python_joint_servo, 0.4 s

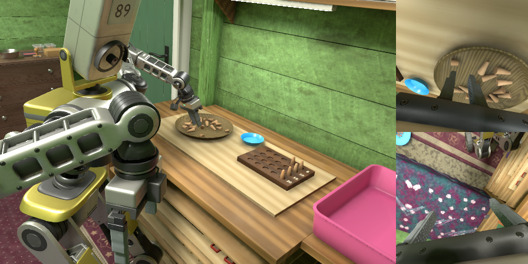R joints 160 75 -133 117 -65 106 -141, 318 -346 254, 0 0 -100, 0 100 0, 110. L joints 66 131 -84 134 -101 52 -121, 226 503 81, 34 18 -93, -73 67 -14, 25. Torso joints 342. Base. Camera 487 -716 636, -18 88 -43, 97 23 6
right.servo_j([2.786, 1.312, -2.314, 2.045, -1.130, 1.850, -2.456])
right.gripper.move(0.110)
left.servo_j([1.156, 2.294, -1.474, 2.336, -1.771, 0.902, -2.120])
left.gripper.move(0.025)
torso.move(0.342)
base.move(0.000, 0.000, 0.000)

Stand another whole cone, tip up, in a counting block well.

right.servo_j([2.787, 1.311, -2.313, 2.043, -1.129, 1.850, -2.457])
left.servo_j([1.119, 2.392, -1.561, 2.353, -1.844, 0.856, -2.297])
